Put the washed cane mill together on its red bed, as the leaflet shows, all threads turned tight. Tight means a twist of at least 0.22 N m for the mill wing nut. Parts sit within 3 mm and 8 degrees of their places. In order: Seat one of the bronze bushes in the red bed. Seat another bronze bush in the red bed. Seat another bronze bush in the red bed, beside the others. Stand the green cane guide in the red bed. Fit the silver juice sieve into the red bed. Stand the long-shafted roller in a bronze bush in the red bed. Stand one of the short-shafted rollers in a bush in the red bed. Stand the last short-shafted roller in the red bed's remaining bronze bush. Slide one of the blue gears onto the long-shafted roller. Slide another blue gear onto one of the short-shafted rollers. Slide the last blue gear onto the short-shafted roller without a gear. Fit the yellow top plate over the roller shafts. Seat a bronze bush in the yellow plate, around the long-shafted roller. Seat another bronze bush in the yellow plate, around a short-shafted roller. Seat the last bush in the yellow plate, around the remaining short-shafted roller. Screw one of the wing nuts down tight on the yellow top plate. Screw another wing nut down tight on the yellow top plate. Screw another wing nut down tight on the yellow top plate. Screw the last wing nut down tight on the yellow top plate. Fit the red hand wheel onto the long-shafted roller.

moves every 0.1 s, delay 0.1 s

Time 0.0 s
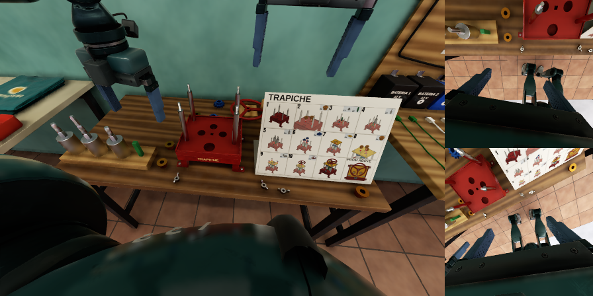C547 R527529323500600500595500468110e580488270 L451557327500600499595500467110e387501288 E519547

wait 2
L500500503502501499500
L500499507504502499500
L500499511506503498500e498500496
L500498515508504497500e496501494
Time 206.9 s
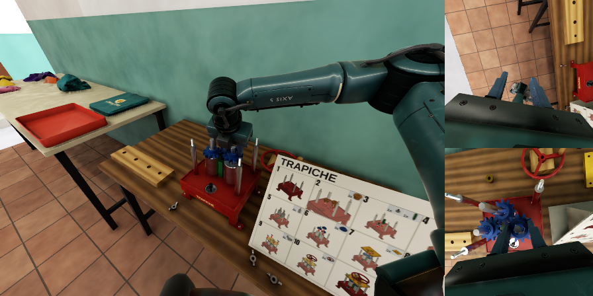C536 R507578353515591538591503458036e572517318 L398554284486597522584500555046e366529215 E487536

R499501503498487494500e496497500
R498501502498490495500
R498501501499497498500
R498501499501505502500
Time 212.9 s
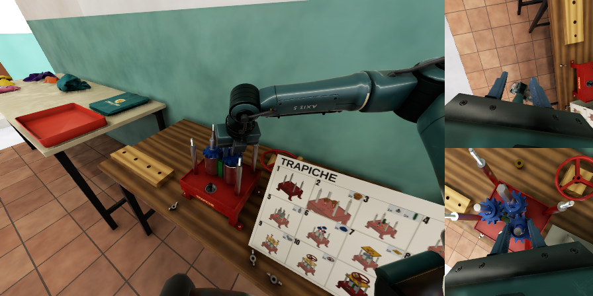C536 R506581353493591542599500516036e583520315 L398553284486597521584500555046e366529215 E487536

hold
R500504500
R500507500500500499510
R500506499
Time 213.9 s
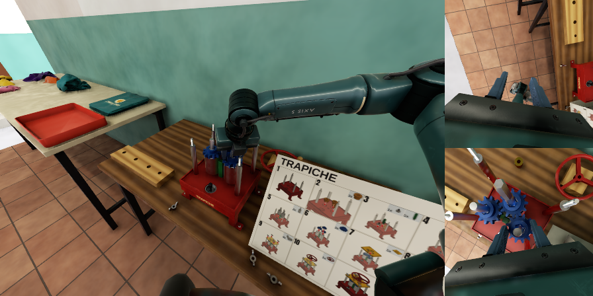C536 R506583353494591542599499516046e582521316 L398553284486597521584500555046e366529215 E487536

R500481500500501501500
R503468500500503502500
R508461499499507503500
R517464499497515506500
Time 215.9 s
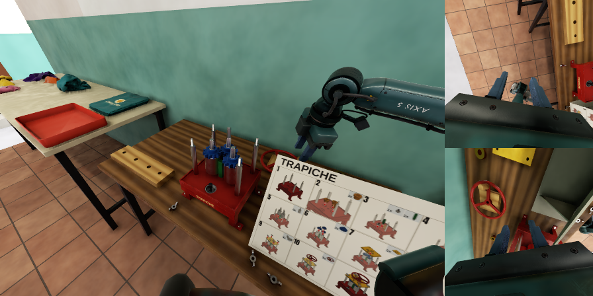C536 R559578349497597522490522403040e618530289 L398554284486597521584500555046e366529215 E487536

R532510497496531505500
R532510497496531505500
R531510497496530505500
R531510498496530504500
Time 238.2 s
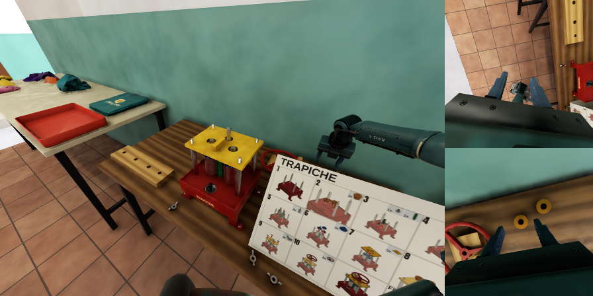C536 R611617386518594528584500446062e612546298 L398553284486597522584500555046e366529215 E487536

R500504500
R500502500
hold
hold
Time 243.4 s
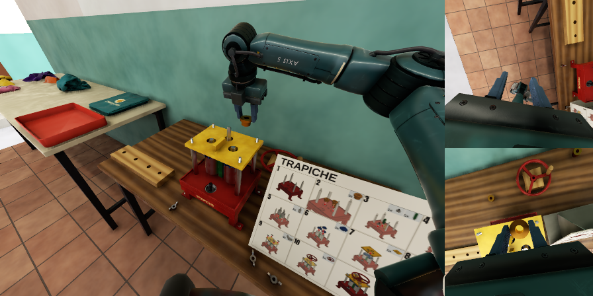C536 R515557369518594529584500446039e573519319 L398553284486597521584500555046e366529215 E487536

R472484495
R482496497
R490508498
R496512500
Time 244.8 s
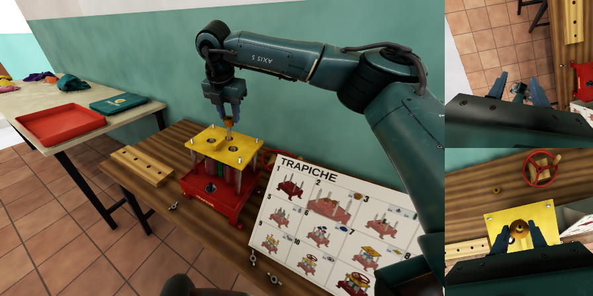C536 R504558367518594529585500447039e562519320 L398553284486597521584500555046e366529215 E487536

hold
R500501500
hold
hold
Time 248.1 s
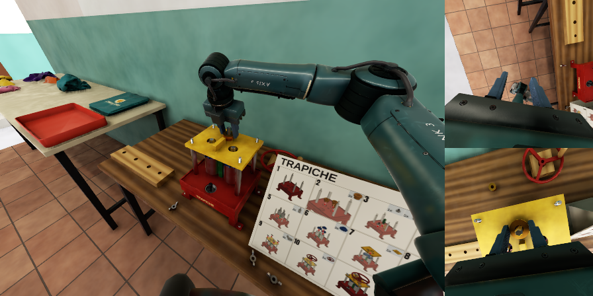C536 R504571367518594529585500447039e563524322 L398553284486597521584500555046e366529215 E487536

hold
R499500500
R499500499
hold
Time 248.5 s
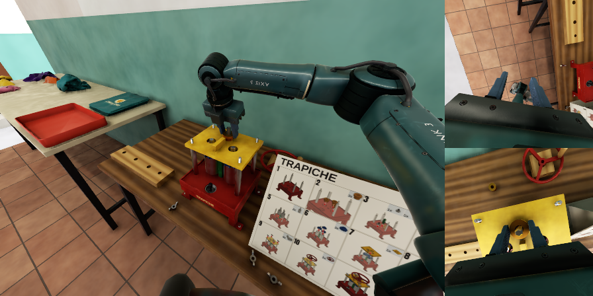C536 R504571367518594528584500447039e563524322 L398553284486597521584500555046e366529215 E487536

R500500499
hold
R501500499
R501500500
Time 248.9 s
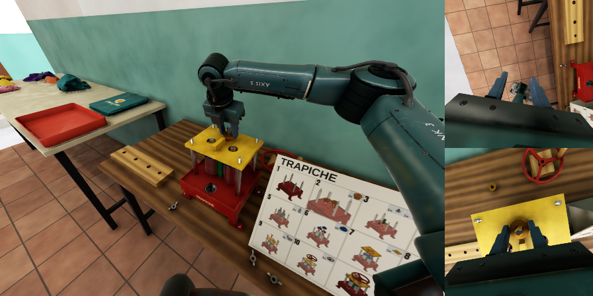C536 R504572367518594529585500447039e563524322 L398553284486597521584500555046e366529215 E487536

hold
R501499501
hold
R500500501
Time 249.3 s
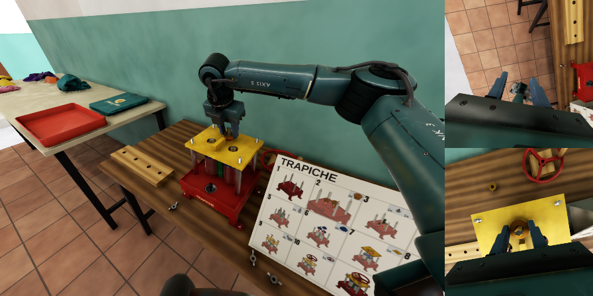C536 R504572367518594529585500447039e563524322 L398553284486597521584500555046e366529215 E487536

R499500500
hold
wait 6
R499506500
R499511500500500500511
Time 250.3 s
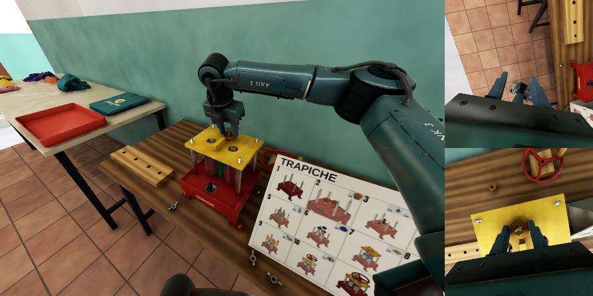C536 R504572367518594529585500447039e563524322 L398553284486597521584500555046e366529215 E487536

R500509501
hold
R500502500
hold
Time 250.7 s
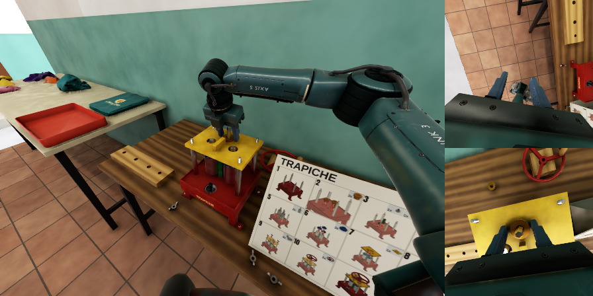C536 R503574367518594529585500447050e563525322 L398553284486597522584500555046e366529215 E487536

hold
R500493500
R501483500
R504469501
R510464501
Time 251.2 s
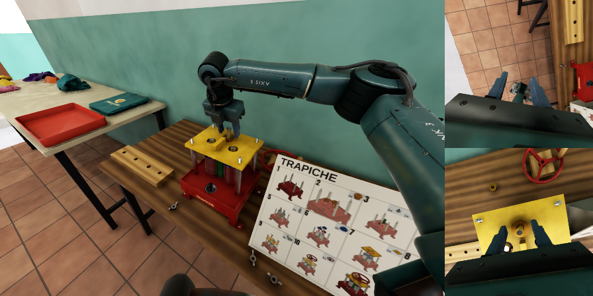C536 R504569367518594529585500447050e563524322 L398553284486597521584500555046e366529215 E487536

R524474503
R537491504500500500512
R545507505
R547517505
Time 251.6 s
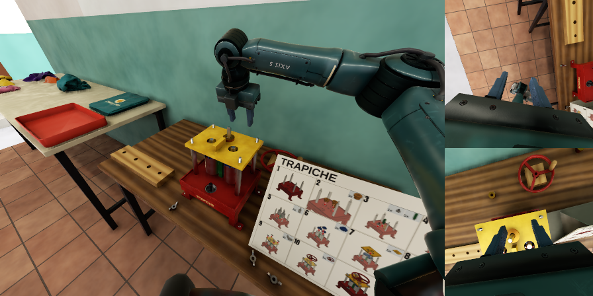C536 R516561369518594529585500447056e570520319 L398553284486597521584500555046e366529215 E487536

R548523505
R549524505
R549524505
R549524505
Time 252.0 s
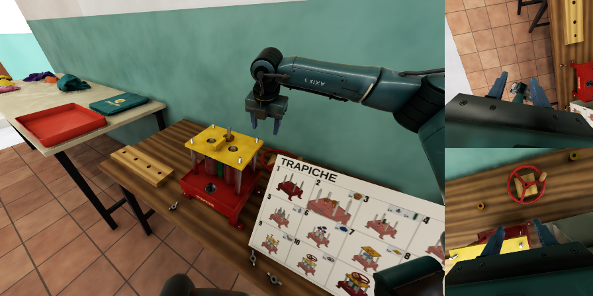C536 R537570371518594529585500447062e587526315 L398553284486597521584500555046e366529215 E487536

R549523505
R549523505e529510481
R550524505
R550523506
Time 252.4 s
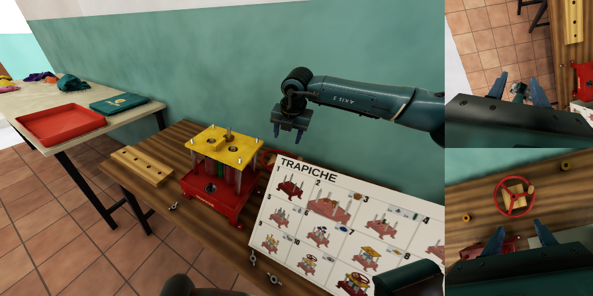C536 R558581374518594529585500447062e601532307 L398553284486597522584500555046e366529215 E487536

R550523505
R549523505
R548523505
R549523505
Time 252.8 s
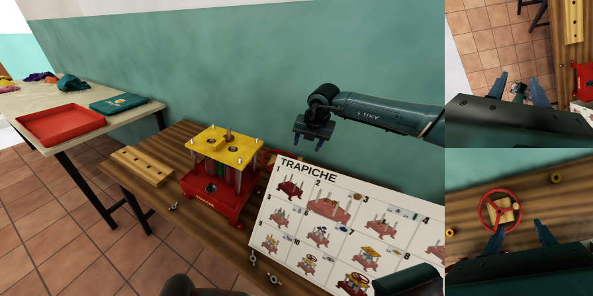C536 R579591376518594529585500447062e611537299 L398554284486597522584500555046e366529215 E487536

R549523505
R550523506
R550523506
R549523505
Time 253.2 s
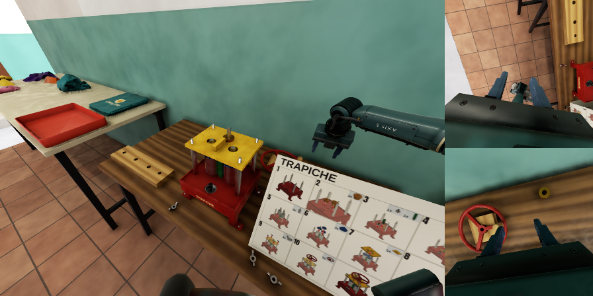C536 R601601379518594529585500447062e616541293 L398554284486597522584500555046e366529215 E487536

R548522505
R547521505e501502501
R541519504e498502502
R532516504
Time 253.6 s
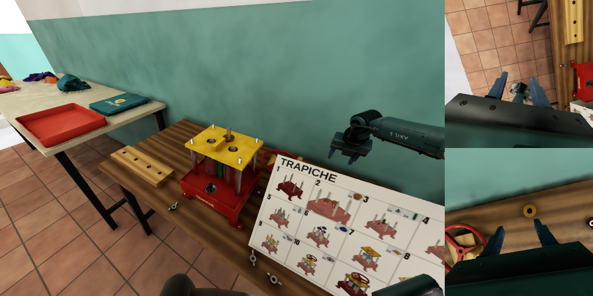C536 R621611381518594529585500447062e617543292 L398554284486597522584500555046e366529215 E487536

R521518503
R511519501
R504515500
R501509500
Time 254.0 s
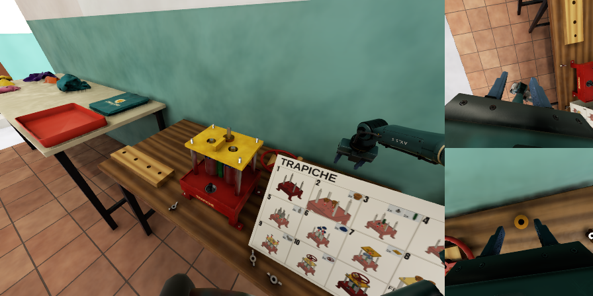C536 R629618382518594529585500447062e616546294 L398553284486597521584500555046e366529215 E487536

R500505500
hold
R500501500
hold
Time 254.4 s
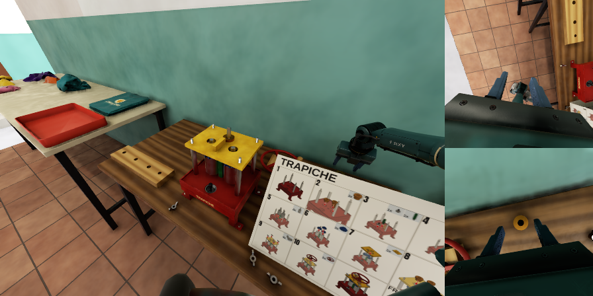C536 R629620382518594529585500447062e615547294 L398553284486597521584500555046e366529215 E487536

hold
R501506501
R502513502
R503519503
R503521503
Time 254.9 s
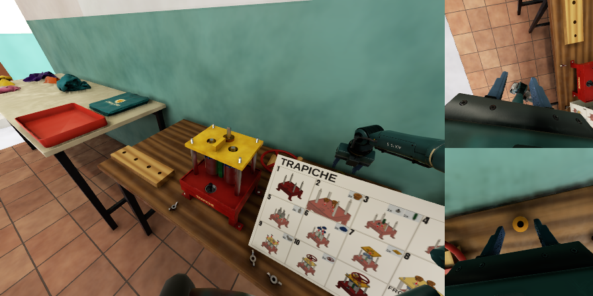C536 R630624383518594529585500447062e614548295 L398553284486597521584500555046e366529215 E487536

R502518502
R501514501
R501510500
R500507500
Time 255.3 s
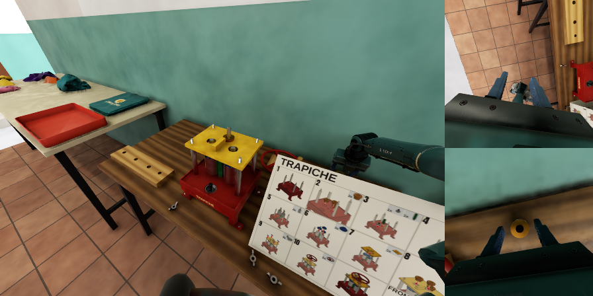C536 R631632384518594529584500446062e611552298 L398553284486597521584500555046e366529215 E487536

hold
hold
R500500500500500500464
hold
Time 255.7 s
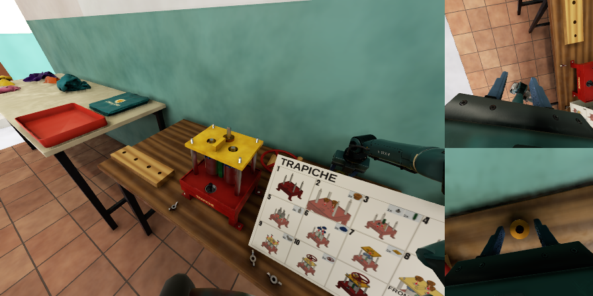C536 R631633384518594529584500447061e611553299 L398553284486597521584500555046e366529215 E487536

hold
hold
hold
hold
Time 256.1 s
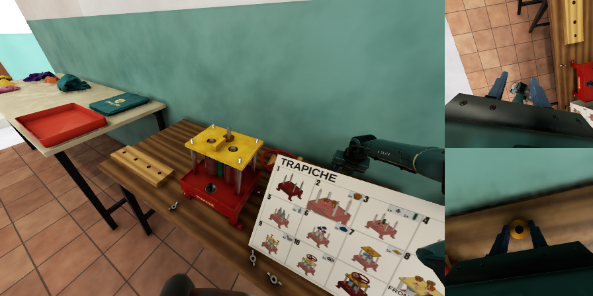C536 R631633384518594529585500447039e611553299 L398553284486597521584500555046e366529215 E487536

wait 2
R500491500
R499480500
R494469499
R486462498
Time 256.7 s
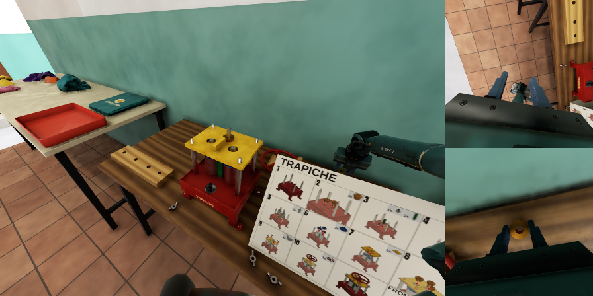C536 R630627383518594529585500447039e612551297 L398553284486597521584500555046e366529215 E487536

R475460497
R465463496
R457468495
R454472494
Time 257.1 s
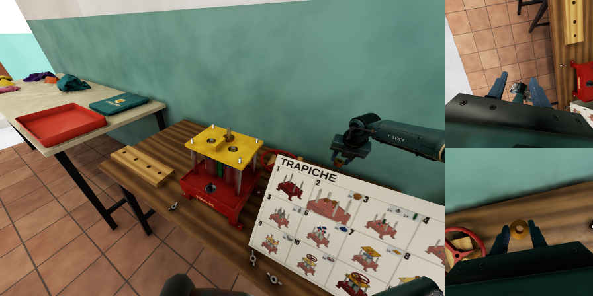C536 R618611382519594529585500447039e616544293 L398553284486597521584500555046e366529215 E487536

R453474494
R451475494e495490506
R451475495e493489509
R452474494
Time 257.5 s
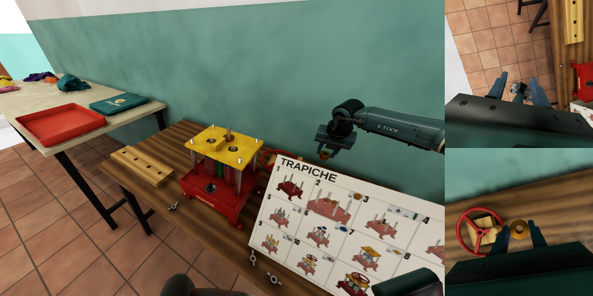C536 R598600379519594529585500447039e616540293 L398553284486597521584500555046e366529215 E487536

R452474494
R452474494
R452475494
R452474495500500501500
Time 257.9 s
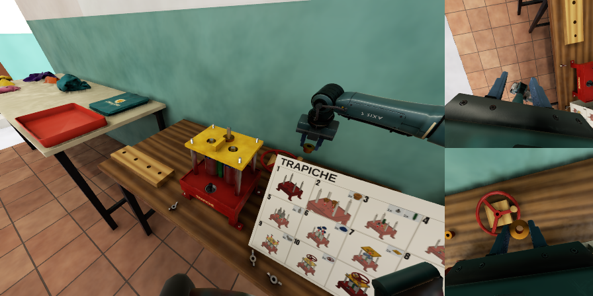C536 R577588376519594529585500447039e612537298 L398553284486597521584500555046e366529215 E487536

R452474495
R452474494e477483518
R453475494e475483518
R453474494
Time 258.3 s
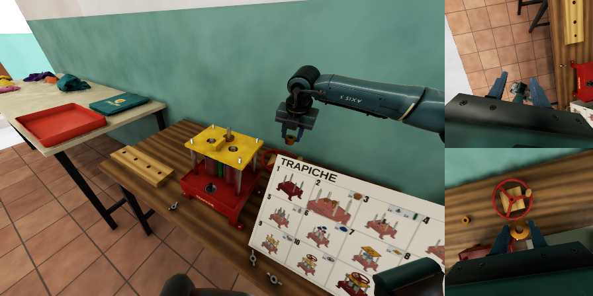C536 R556577373518594529585500447039e603531305 L398553284486597521584500555046e366529215 E487536

R453474494
R452474494
R452474495
R452474495
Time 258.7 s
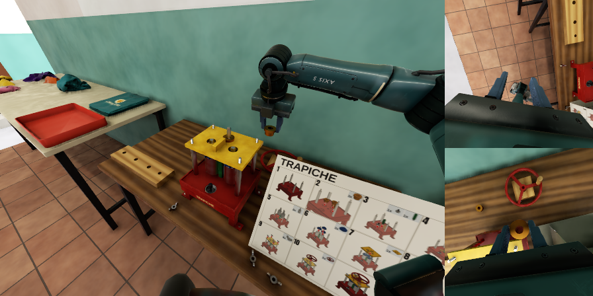C536 R536566371518594529584501447039e591525313 L398554284486597521584500555046e366529215 E487536

R453474494
R452473494501500500500
R453474494
R452476494
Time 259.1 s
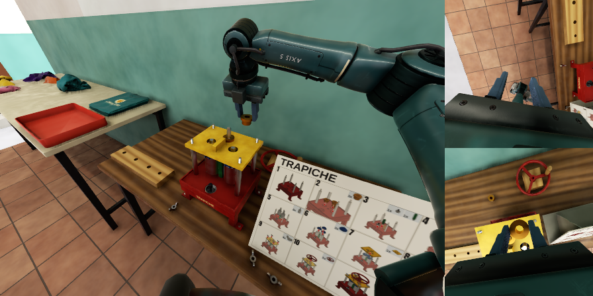C536 R515555368518594529584501446039e574519318 L398554284486597521584500555046e366529215 E487536

R450482494
R450494494
R461515495
R474532497e482511503
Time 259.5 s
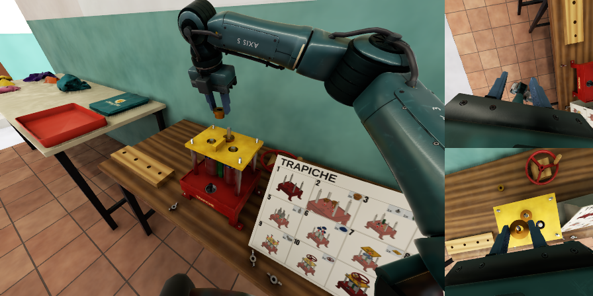C536 R494550365518594529584501446039e554514319 L398554284486597521584500555046e366529215 E487536

R488536499e494513504
R496529499
R499519499
R500511500
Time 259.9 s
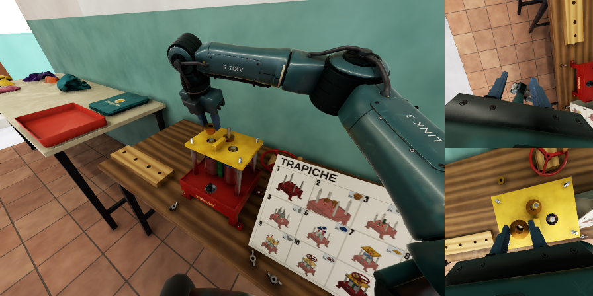C536 R489564364518594529585501447039e549519321 L398553284486597521584500555046e366529215 E487536

hold
R501501500
R500501500
hold
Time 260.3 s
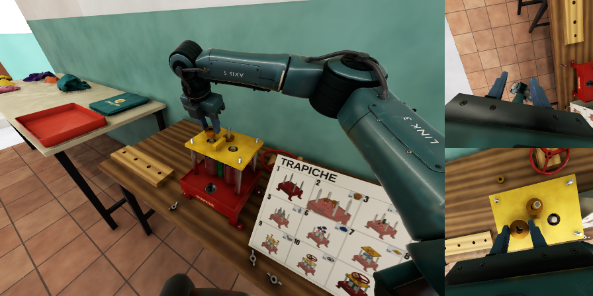C536 R489566364518594529584501447039e550520321 L398553284486597521584500555046e366529215 E487536

hold
hold
R501504499
R501510499
R501511500
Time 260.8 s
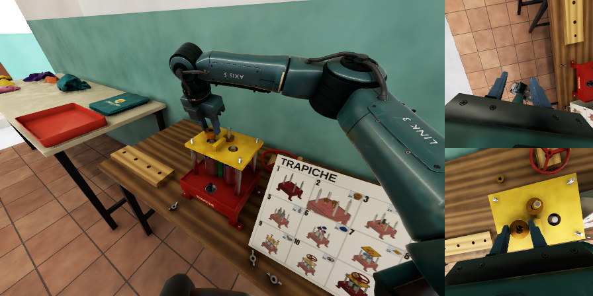C536 R489567364518594529585501447039e550521322 L398553284486597521584500555046e366529215 E487536

R500507500
R500503500
hold
hold
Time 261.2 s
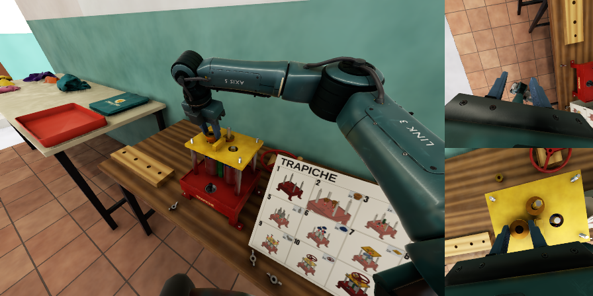C536 R489570364518594529584501446039e551523322 L398553284486597521584500555046e366529215 E487536

hold
R499499499
hold
R499502499
R499505499
hold
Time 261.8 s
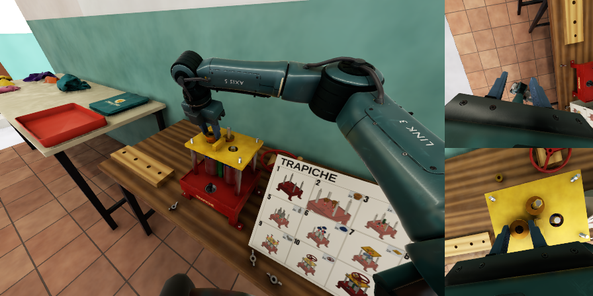C536 R489570364518594529584501446039e550523322 L398553284486597521584500555046e366529215 E487536

R499501500499500500500
hold
hold
R500503500
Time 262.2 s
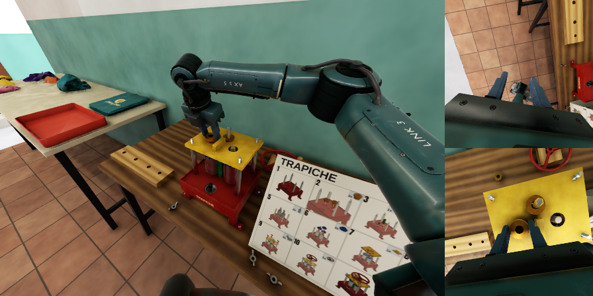C536 R489572364518594528584500446039e550523322 L398553284486597521584500555046e366529215 E487536

R500506500
R500508500
R500507500500500500511
R499505500
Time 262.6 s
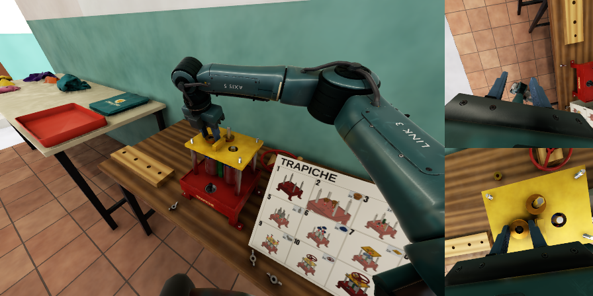C536 R489574364518594529584500446039e550524322 L398553284486597521584500555046e366529215 E487536

hold
hold
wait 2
R500493500
R501482500
